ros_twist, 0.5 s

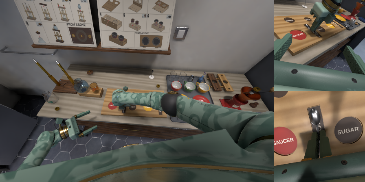R 449 19 34, 26 -6 -96, -22 -98 0, 5. L 344 216 120, 41 -89 -19, -89 -43 12, 110. Base. Camera 89 -13 723, 56 -10 -82, -17 -98 0

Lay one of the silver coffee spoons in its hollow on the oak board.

right_twist: {linear: {x: 0.000, y: 0.000, z: -0.001}, angular: {x: 0.00, y: 0.00, z: -0.01}}
right_gripper: {position: 0.020}
left_twist: {linear: {x: 0.000, y: 0.000, z: 0.000}, angular: {x: 0.00, y: 0.00, z: 0.00}}
left_gripper: {position: 0.110}
cmd_vel: {linear: {x: 0.000, y: 0.000}, angular: {z: 0.000}}
